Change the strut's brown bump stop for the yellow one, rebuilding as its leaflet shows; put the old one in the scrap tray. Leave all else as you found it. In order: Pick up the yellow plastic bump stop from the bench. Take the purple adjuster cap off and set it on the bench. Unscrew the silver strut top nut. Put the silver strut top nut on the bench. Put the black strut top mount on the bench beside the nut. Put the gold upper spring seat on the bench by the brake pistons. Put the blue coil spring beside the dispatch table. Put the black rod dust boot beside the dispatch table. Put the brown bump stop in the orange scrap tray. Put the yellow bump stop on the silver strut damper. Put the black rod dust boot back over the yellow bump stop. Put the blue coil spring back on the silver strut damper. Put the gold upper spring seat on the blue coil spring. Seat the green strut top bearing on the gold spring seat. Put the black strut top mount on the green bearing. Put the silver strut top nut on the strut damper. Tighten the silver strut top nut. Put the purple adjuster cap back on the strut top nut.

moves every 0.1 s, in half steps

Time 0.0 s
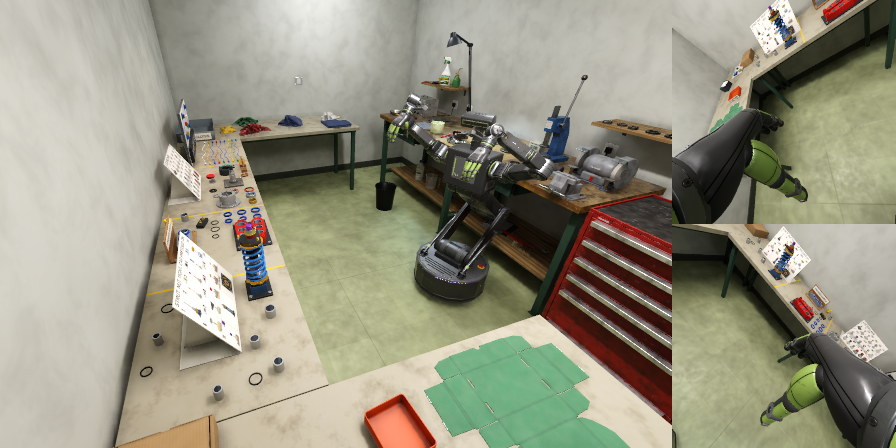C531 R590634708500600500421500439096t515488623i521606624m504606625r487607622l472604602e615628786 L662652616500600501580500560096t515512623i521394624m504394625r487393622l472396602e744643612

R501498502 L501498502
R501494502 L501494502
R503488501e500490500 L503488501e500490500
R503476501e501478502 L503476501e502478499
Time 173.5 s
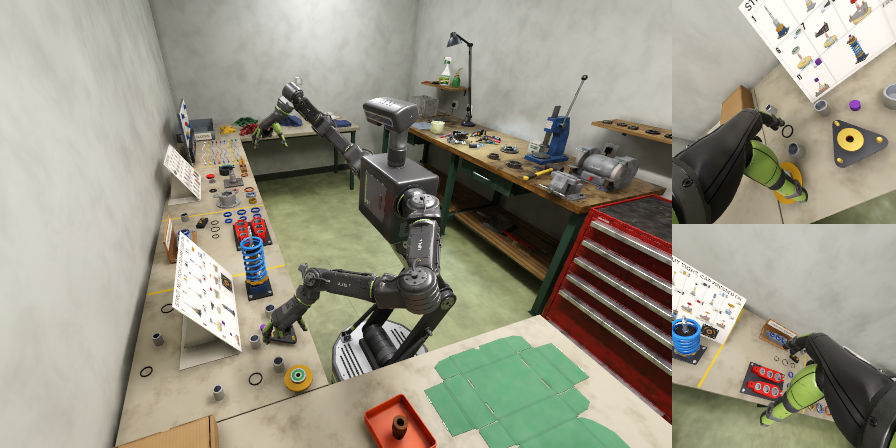C531 R432602575500600500401500485096t515487623i524606624m506606625r490541566l478539560e486598634 L461704420500600499594500533096t515513623i523395625m506394626r490460566l479461560e550633394

L541546417501500502500e554502490
L535548430e536500494
L528550446
L516550470
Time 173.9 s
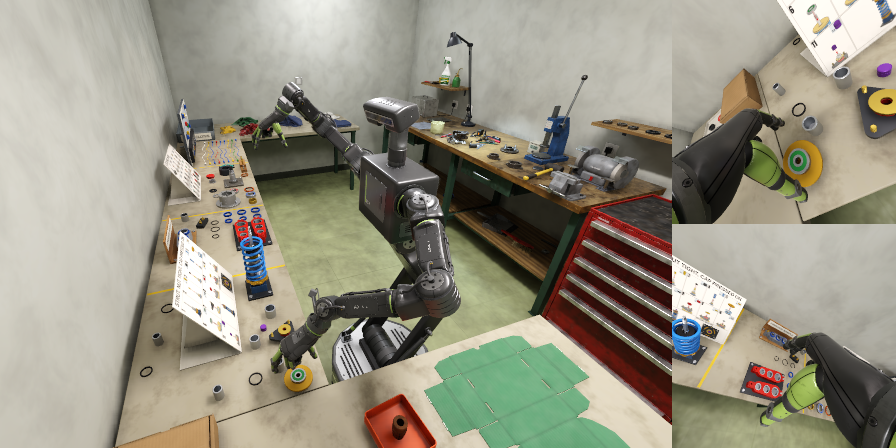C531 R433602575500600500401500485096t515487623i524606624m506606625r490541566l478539560e486598634 L469715404500600500594500533096t515513623i523395625m506394626r490460566l479461560e559634392

L506540489
L502518499500500500500
hold
hold
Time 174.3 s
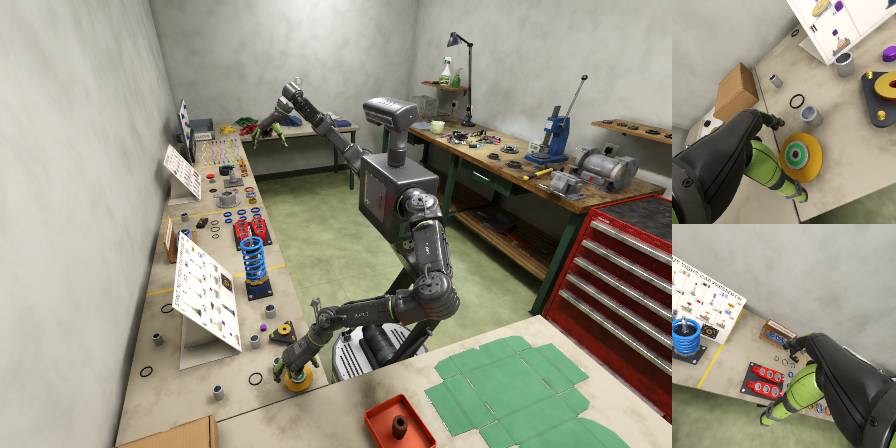C531 R432603575500600500401500485096t515487623i524606624m506606625r490541566l478539560e485598634 L469720403500600500594500533096t515513623i523395625m506394626r490460566l479461560e558636393

hold
hold
L501498502
L499498503
hold
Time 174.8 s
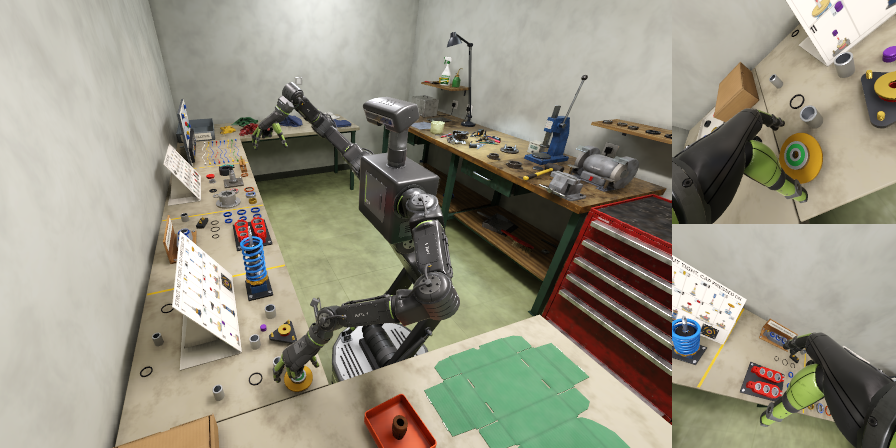C531 R432602575500600500401500485096t515487623i524606624m506606625r490541566l478539560e486598634 L469720403500600500594500533096t515513623i523395625m506394626r490460566l479461560e558636393

hold
L501520502
L501540502
L503542501
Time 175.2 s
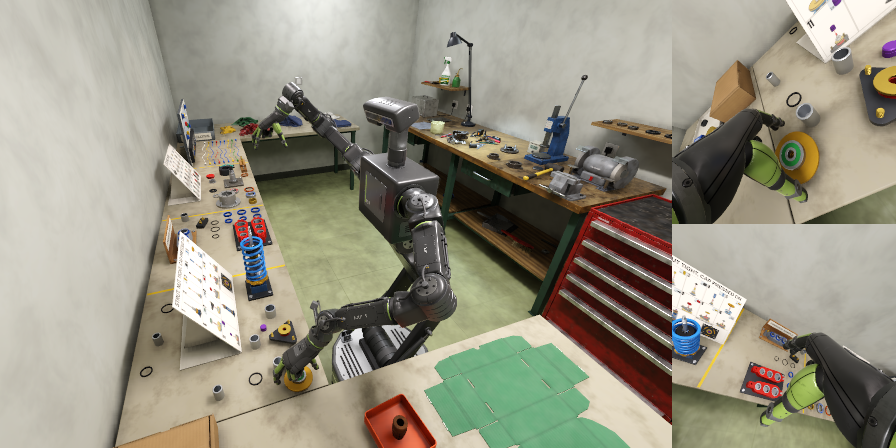C531 R432602575500600500401500485096t515487623i524606624m506606625r490541566l478539560e486598634 L469725403500600500594500533096t515513623i523395625m506394626r490460566l479461560e557639393

L500530500
L501516502
hold
hold
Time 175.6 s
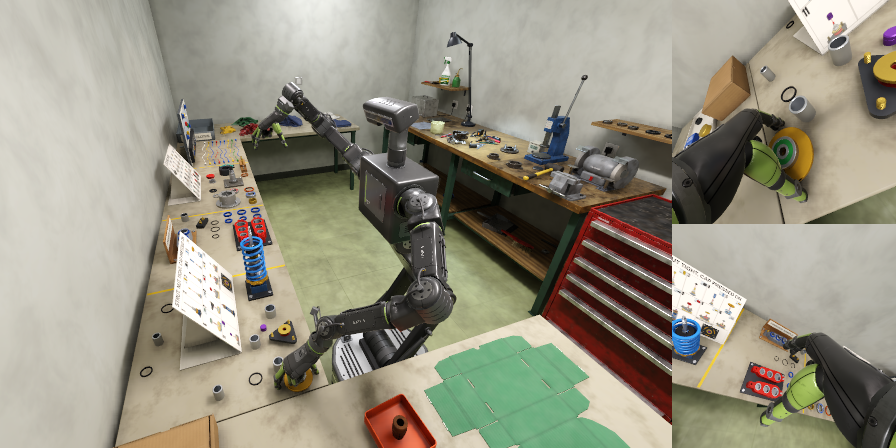C531 R432602575500600500401500485096t515487623i524606624m506606625r490541566l478539560e485598634 L469730403500600500594500533096t515513623i523395625m506394626r490460566l479461560e555641394

hold
Lt500490502i501505501m500505500
hold
hold
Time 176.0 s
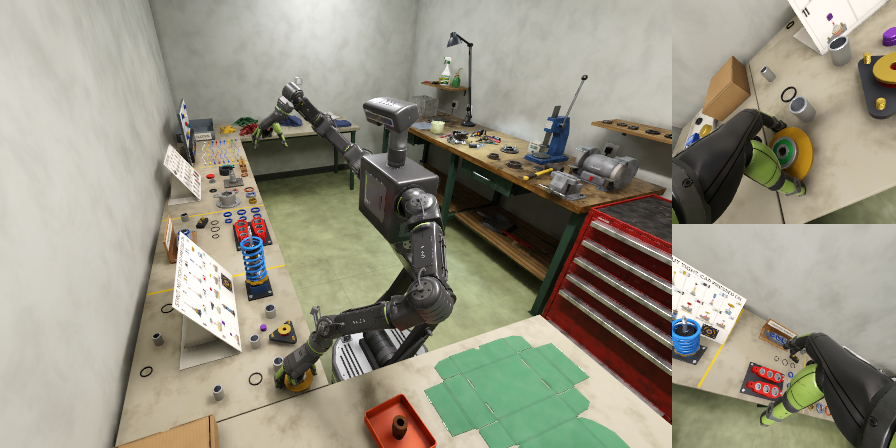C531 R432602575500600500401500485096t515487623i524606624m506606625r490541566l478539560e486598634 L469730403500600500594500533090t515505624i524403627m506398625r490460566l479461560e555641394

Lt500500501i500499499m500504500
Li500493498m500504500
Lm500504500
Lt500501500m500505500
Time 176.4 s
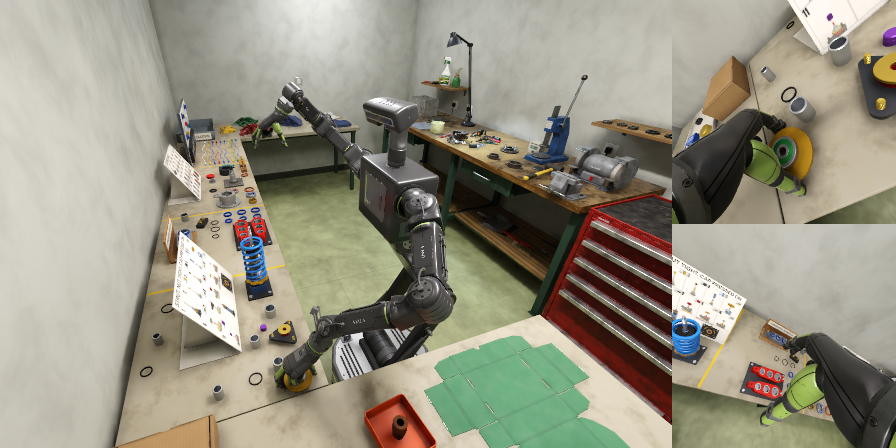C531 R432602575500600500401500485096t515487623i524606624m506606625r490541566l478539560e486598634 L469729403500600500594500533091t515507625i524398626m506402625r490460566l479461560e555641394

Lm500505500
Lm500505500
Lt500501500m500500499
Lt500486503i500506502m500507500r500500498l500500499
Lt501469503i499514503m500514499r500500497l500500497
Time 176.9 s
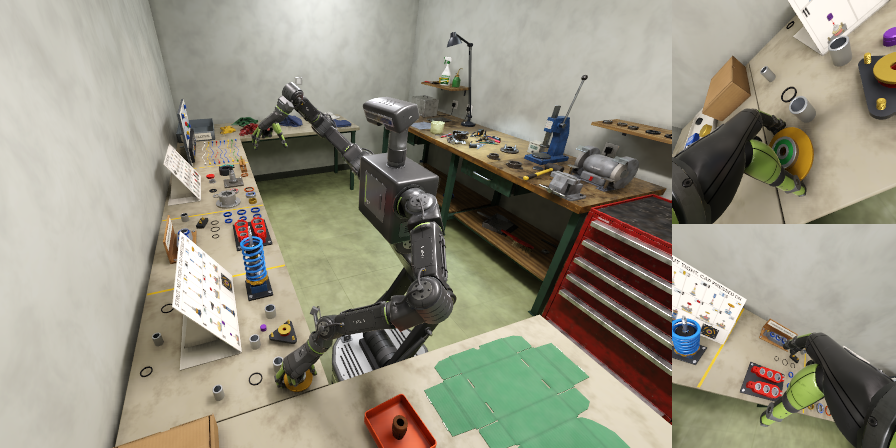C531 R432602575500600500401500485096t515487623i524606624m506606625r490541566l478539560e486598634 L469730403500600500594500533086t515505625i524401626m506406625r490460565l479461559e555641394

L503494501t501456501i499520504m500520498
L502478499t501459500m500522497r500500497l501500497
L499458503m500523497r500500497l501499497
L493434516
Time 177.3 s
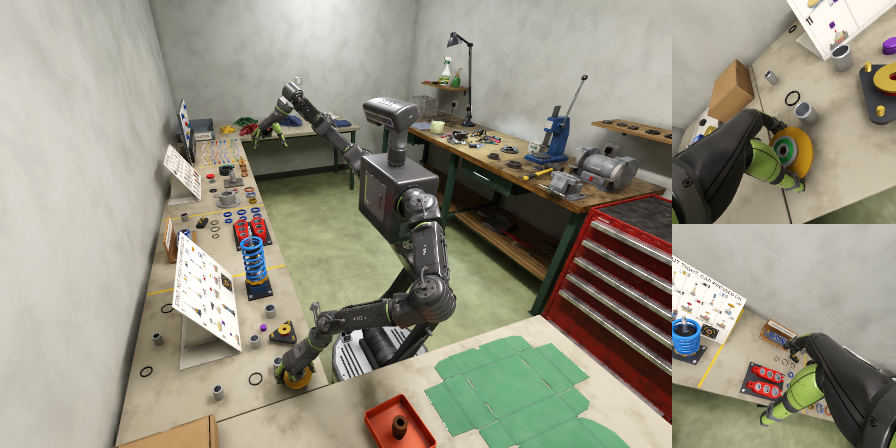C531 R432603575500600500401500485096t515487623i524606624m506606625r490541566l478539560e486598634 L469724404500600500594500533082t515502626i524405627m506406625r490460562l479460555e557639393

L487420533r500500497l500500498e498468494
L477420552l500500498
L471428567r500500497l500500498
L465432576
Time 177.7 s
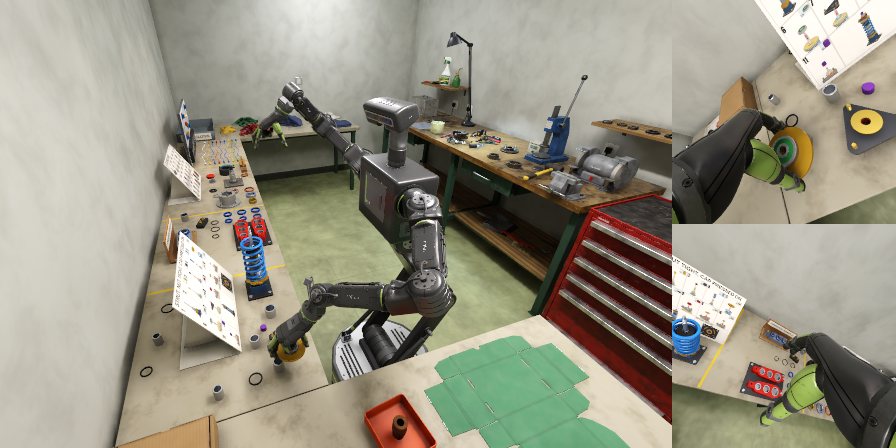C531 R432602575500600500401500485096t515487623i524606624m506606625r490541566l478539560e486598634 L463707416500600500594500533082t515502626i524405627m506406625r491460558l479460553e554634393

L464432577
L464432579r499499498l500499499e439484515
L464432579e435480519
L464432579e433476522
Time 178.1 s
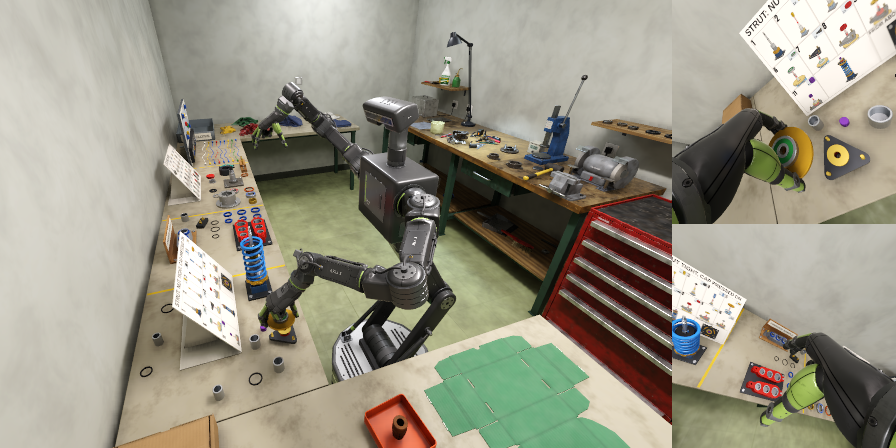C531 R432602575500600500401500485096t515487623i524606624m506606625r490541566l478539560e486597635 L454693433500600500594500533082t515502626i524405627m506406625r490459557l479459552e541631396

L464432579t501461499r500498499l500499499
L465432576
L465430576
L465432576
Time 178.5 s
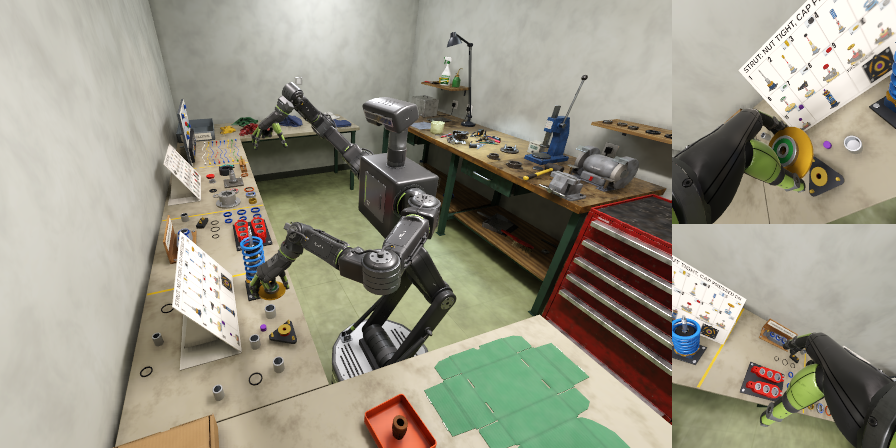C531 R432603575500600500401500485096t515487623i524606624m506606625r490541566l478539560e486598634 L446679450500600500594500533082t515502626i524405627m506406625r490457556l478458551e526626402

Re500500500 L466432578e433466548
L466432578e435460554
L466430578e437462559
L467432575e442468561
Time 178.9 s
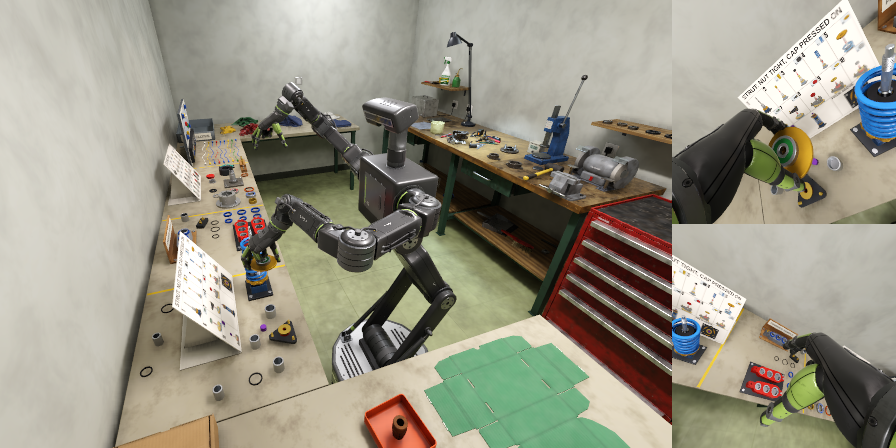C531 R432602576500600500401500485096t515487623i524606624m506606625r490541566l478539560e486598634 L437664467500600500594500533082t515502626i524405627m506406625r490457556l478458551e512618414

L465432576e447466566
L465434576e451464571
L465438576e455466576
L462448584501500502500e455472587
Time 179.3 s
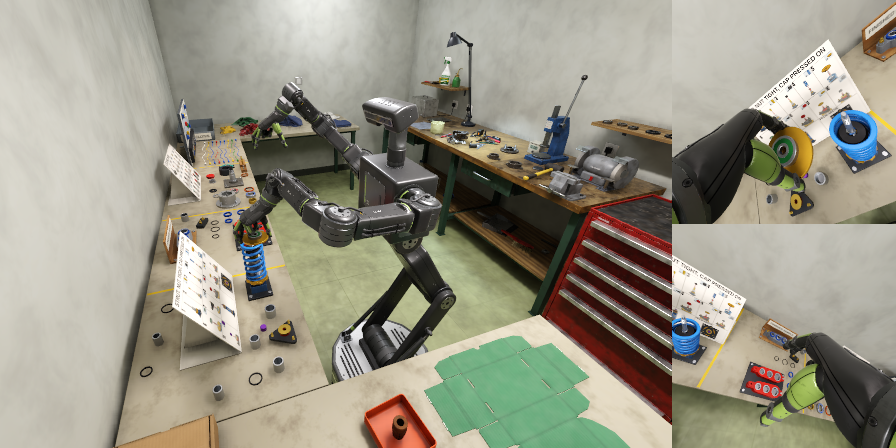C531 R432603576500600500401500485096t515487623i524606624m506606625r490541566l478539560e486598634 L429651485500600500594500533082t515502626i524405627m506406625r490457556l478458551e501610429

L460466589e459482592
L460480589e463488596
L463490581
L474506560
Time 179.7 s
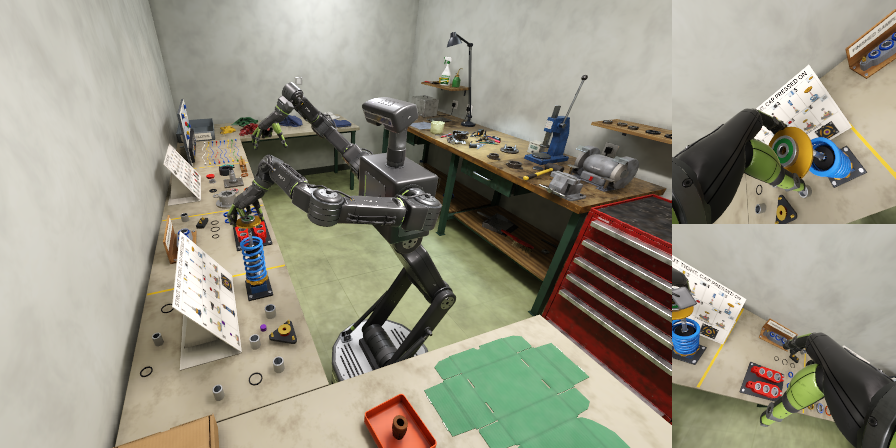C531 R432603576500600500401500485096t515487623i524606624m506606625r490541566l478539560e486598634 L419648504500600500594500533082t515502626i524405627m506406625r490457556l478458551e492607450

L486512536
L496508512
hold
hold
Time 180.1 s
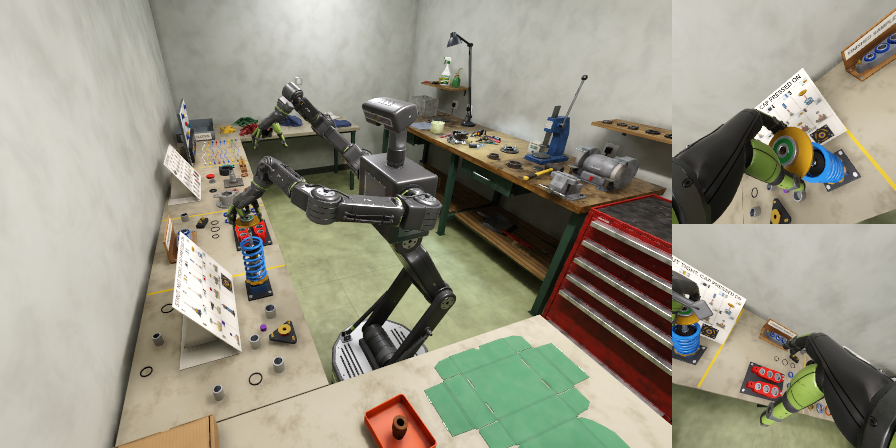C531 R432603575500600500401500485096t515487623i524606624m506606625r490541566l478539560e485597634 L418650507500600500594500533082t515502626i524405627m506406625r490457556l478458551e491609455

hold
L503496501
Lt500462499
L504498499
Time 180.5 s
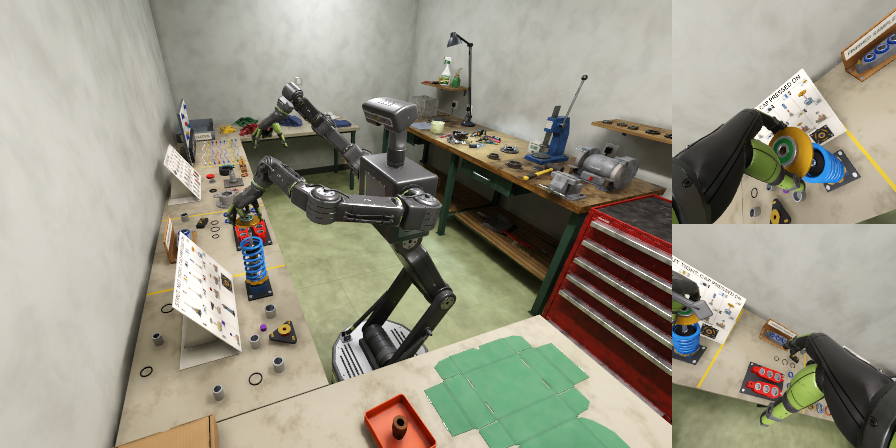C531 R432603576500600500401500485096t515487623i524606624m506606625r490541566l478539560e486597634 L418650507500600500594500533082t515502626i524405627m506406625r490457556l478458551e491609455

L504504499
L504508499
L504508499
L504506499
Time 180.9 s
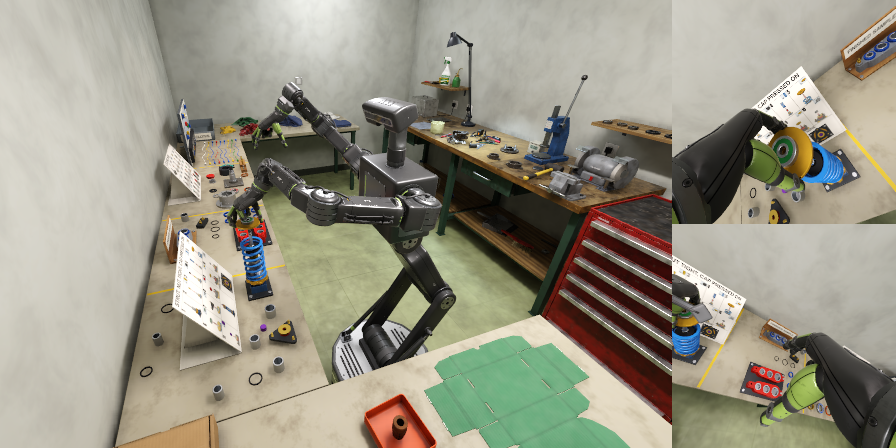C531 R432603575500600500401500485096t515487623i524606624m506606625r490541566l478539560e486597634 L418653507500600500594500533082t515502626i524405627m506406625r490457556l478458551e491610455

L504506499
L506508498
L506508498
L504506499
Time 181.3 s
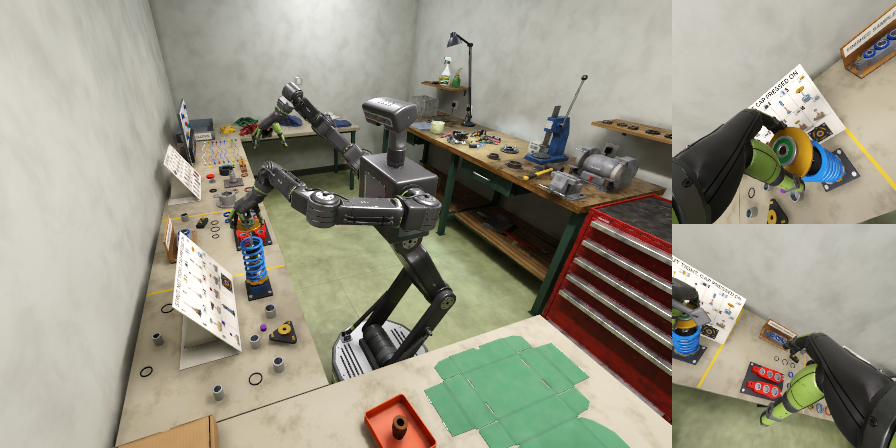C531 R432603576500600500401500485096t515487623i524606624m506606625r490541566l478539560e486597634 L418655507500600500594500533082t515502626i524405627m506406625r490457556l478458551e490611454

L504506499
L504508500
L504508499
L504506499
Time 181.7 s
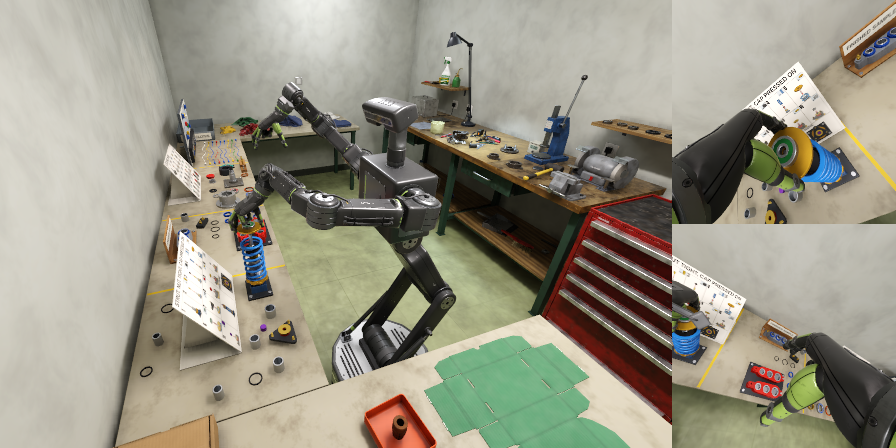C531 R432603576500600500401500485096t515487623i524606624m506606625r490541566l478539560e486597634 L418658507500600500594500533082t514502626i524405627m506406625r490457556l478458551e490613454

L504508499t502463500i498514502
L502508499
L502506499
L504506499
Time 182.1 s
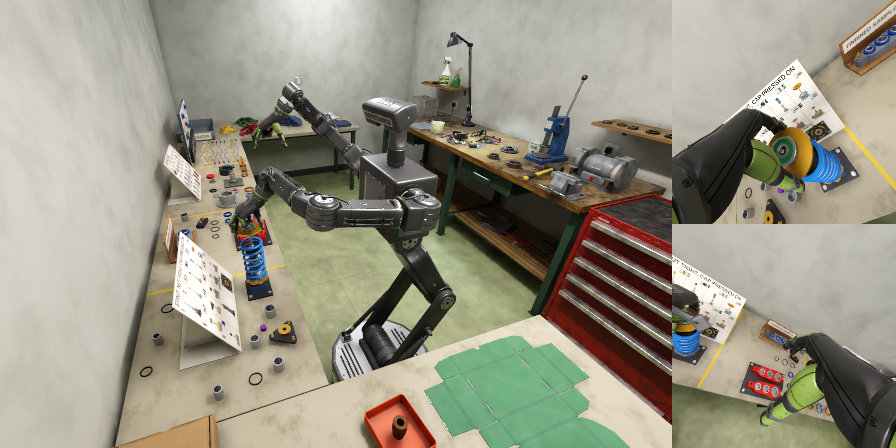C531 R432603575500600500401500485096t515487623i524606624m506606625r490541566l478539560e486597634 L418660507500600500594500533082t514502626i523405627m506406625r490457556l478458551e490614454

L504508499
L504508499
L504506499
L502506499
